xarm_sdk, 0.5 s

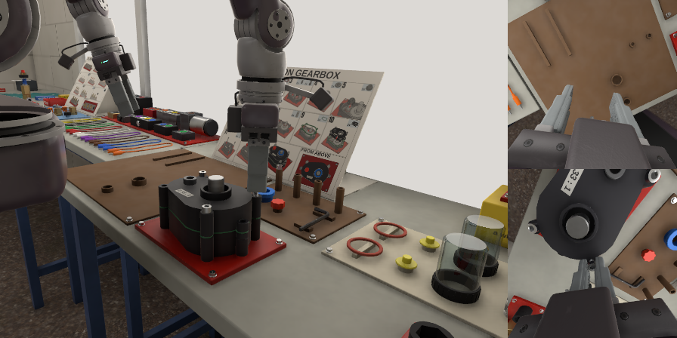R 375 -238 985, -1 1 -100, 70 72 0, 12. L 375 192 1047, 25 -17 -95, -59 -80 -1, 57. Base. Camera 13 -607 1168, 66 69 -30, 73 -69 3
right.set_servo_cartesian([374.6, -238.3, 985.3, -179.9, -0.5, 135.7])
right.set_gripper_position(107)
left.set_servo_cartesian([374.5, 191.9, 1047.0, -179.6, -17.5, -36.5])
left.set_gripper_position(513)
base.move(0.0, 0.0, 0.0)

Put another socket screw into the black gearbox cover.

right.set_servo_cartesian([375.3, -238.3, 983.2, -180.1, -0.3, 145.1])
right.set_gripper_position(2)
left.set_servo_cartesian([374.4, 191.8, 1047.0, -179.6, -17.5, -36.5])
base.move(0.1, 0.1, 0.0)
